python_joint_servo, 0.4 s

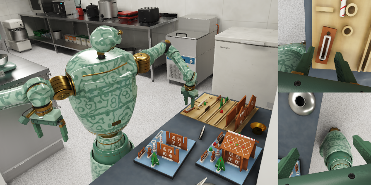R joints 152 80 -117 126 159 -131 144, 360 -361 322, 0 0 -100, -76 -65 0, 110. L joints 93 120 -115 124 95 -73 -56, 207 520 51, -1 0 -100, 99 11 -1, 42. Torso joints 257. Base. Camera 1183 -416 871, -77 44 -47, 53 84 -9
right.servo_j([2.658, 1.391, -2.036, 2.200, 2.771, -2.289, 2.515])
right.gripper.move(0.110)
left.servo_j([1.625, 2.095, -2.001, 2.170, 1.657, -1.277, -0.982])
left.gripper.move(0.042)
torso.move(0.257)
base.move(0.000, 0.000, 0.000)

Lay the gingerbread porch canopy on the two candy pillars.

right.servo_j([2.659, 1.391, -2.036, 2.201, 2.773, -2.291, 2.516])
left.servo_j([1.668, 2.049, -2.120, 2.121, 1.575, -1.195, -0.983])
